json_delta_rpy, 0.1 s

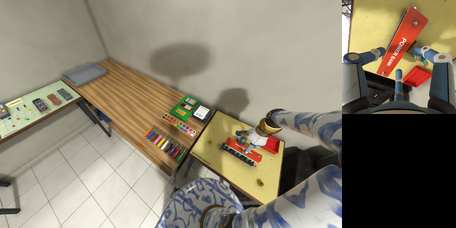R 461 21 904, 0 0 -100, 100 -1 0, 67, tips 0 -41 144, 36 21 144, -36 21 144. Base. Camera 2 196 1504, 51 38 -77, 59 -81 0

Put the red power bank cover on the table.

{"arm": {"position": {"x": -0.7, "y": -0.7, "z": -4.6}, "rotation": {"roll": 0.0, "pitch": 0.0, "yaw": -0.3}}}
